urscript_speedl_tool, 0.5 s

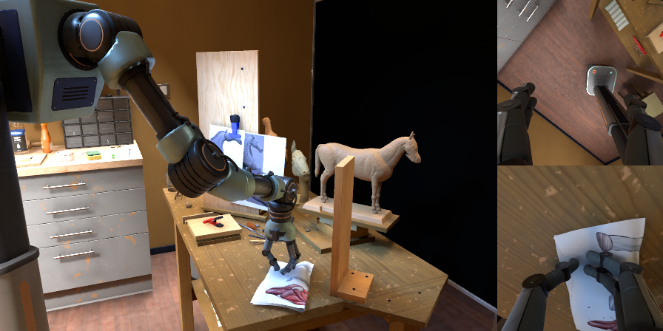R 82 557 986, 0 100 1, 91 0 -42, 8, tips 0 -10 144, 12 17 146, -12 12 145. L -687 56 1292, 0 100 0, 90 0 -43, 126, tips 0 75 145, 12 -74 147, -12 -74 147. Camera 1353, 0 25 97, 100 1 0

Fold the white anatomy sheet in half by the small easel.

speedl(in_tool([-0.069, -0.092, 0.000, 0.00, 0.00, -0.38]), a=5) # right
rq_move(232) # right
set_thumb([0.000, 0.000, 0.000]) # right
set_index([0.000, 0.000, 0.000]) # right
set_middle([0.000, 0.000, 0.000]) # right
speedl(in_tool([0.000, 0.000, 0.000, 0.00, 0.00, 0.00]), a=5) # left
rq_move(0) # left
set_thumb([0.000, 0.000, 0.000]) # left
set_index([0.000, 0.000, 0.000]) # left
set_middle([0.000, 0.000, 0.000]) # left
